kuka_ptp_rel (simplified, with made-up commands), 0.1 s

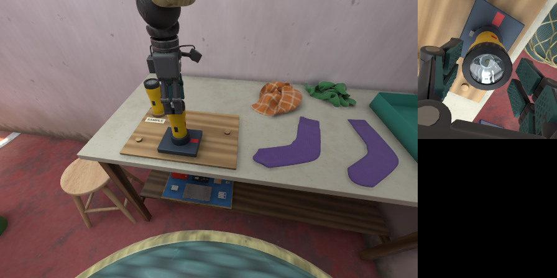R joints 158 -3 46 105 -15 -58 133, 549 172 198, -1 1 -100, -98 -17 1, 69. Torso joints 435. Camera 130 11 485, 69 10 -72, 14 -99 0

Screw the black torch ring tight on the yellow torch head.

PTP_REL {A1 0.53, A2 0.44, A3 0.31, A4 -1.20, A5 0.31, A6 -1.93, A7 -0.27}
